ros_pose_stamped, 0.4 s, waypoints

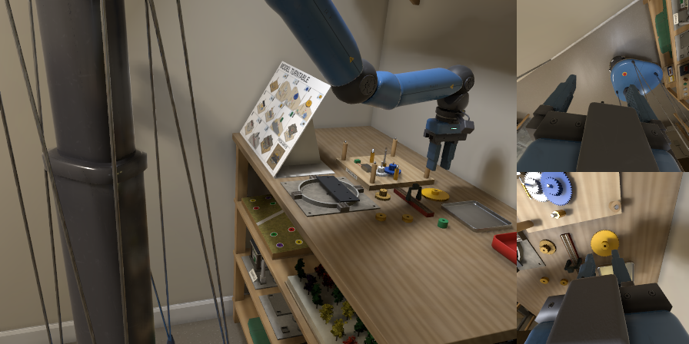R 508 -571 950, 0 1 -100, 64 -77 0, 33. L 337 416 975, 0 0 -100, 0 -100 0, 94. Base. Camera -678 -551 1367, 85 36 -39, 40 -92 4
right_pose: {position: {x: 0.5077, y: -0.5712, z: 0.9499}, orientation: {x: -0.940, y: -0.341, z: -0.001, w: 0.003}}
right_gripper: {position: 0.0327}
left_pose: {position: {x: 0.3374, y: 0.4157, z: 0.9745}, orientation: {x: -1.000, y: 0.000, z: 0.000, w: 0.001}}
left_gripper: {position: 0.0940}
base: {forward: 0.0000, left: 0.0000, turn_left: 0.000}

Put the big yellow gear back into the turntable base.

right_pose: {position: {x: 0.5051, y: -0.5773, z: 0.9134}, orientation: {x: -0.940, y: -0.341, z: 0.000, w: 0.000}}
left_pose: {position: {x: 0.3378, y: 0.4163, z: 0.9741}, orientation: {x: -1.000, y: 0.000, z: 0.000, w: 0.001}}
base: {forward: -0.0001, left: 0.0000, turn_left: 0.000}
